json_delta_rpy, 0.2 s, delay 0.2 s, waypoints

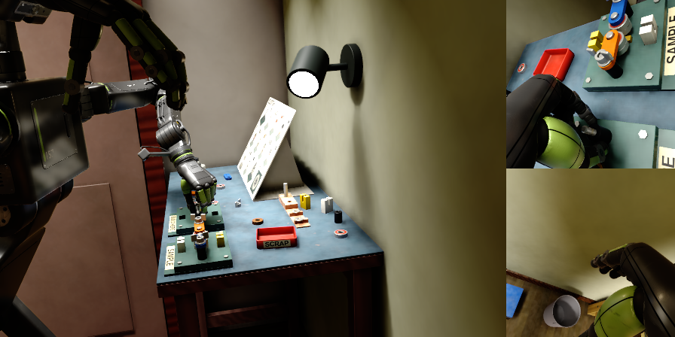R 442 -488 416, -1 0 -100, 100 0 -1, 96, tips 15 -12 123, 21 106 124, 4 106 125, -13 107 122, -28 104 102. L 367 143 49, 0 0 -100, -75 66 0, 12, tips 16 -28 124, 16 -65 125, 7 -44 67, -10 -42 59, -22 -40 53. Base. Camera 613 -960 459, -8 96 -26, 99 6 -8

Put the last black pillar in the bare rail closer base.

{"right": {"position": {"x": 0.0, "y": -0.3, "z": -0.1}, "rotation": {"roll": 0.0, "pitch": -0.5, "yaw": 0.0}}, "left": {"position": {"x": -0.4, "y": -0.8, "z": 2.1}, "rotation": {"roll": -0.2, "pitch": 0.0, "yaw": -0.8}, "grip": 0.14, "thumb": {"thumb_x": -0.3, "thumb_y": 1.6, "thumb_z": 0.0}, "index": {"index_x": -1.0, "index_y": -2.9, "index_z": 0.0}, "middle": {"middle_x": 0.0, "middle_y": 0.0, "middle_z": 2.0}, "ring": {"ring_x": 0.0, "ring_y": -1.0, "ring_z": 3.1}, "little": {"little_x": 0.0, "little_y": 0.0, "little_z": 2.0}}, "base": {"forward": 0.0, "left": -0.6, "turn_left": 0.0}}
